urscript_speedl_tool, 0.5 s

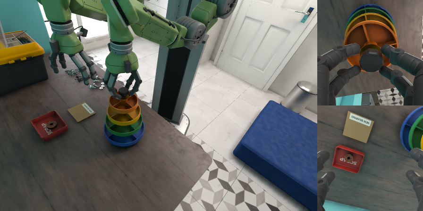R -257 377 516, 0 100 0, 92 0 -38, 113, tips 19 -65 146, 18 65 147, -18 65 146, -18 -65 147. L -75 382 449, 0 100 0, 85 -1 52, 28, tips 18 22 146, 18 -22 146, -18 -22 146, -18 22 146. Base. Camera 632, 9 69 71, 99 -12 0

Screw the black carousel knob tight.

speedl(in_tool([0.000, 0.000, 0.000, 0.00, 0.00, 0.00]), a=5) # right
rq_move(25) # right
set_thumb([0.000, 0.000, 0.000]) # right
set_index([0.000, 0.000, 0.000]) # right
set_middle([0.000, 0.000, 0.000]) # right
set_ring([0.000, 0.000, 0.000]) # right
speedl(in_tool([0.001, 0.000, 0.000, 0.00, 0.00, -0.77]), a=5) # left
rq_move(215) # left
set_thumb([0.000, 0.007, 0.003]) # left
set_index([0.000, 0.005, 0.004]) # left
set_middle([0.000, 0.006, 0.004]) # left
set_ring([0.000, 0.010, 0.005]) # left
set_base([0.000, 0.000, 0.000])
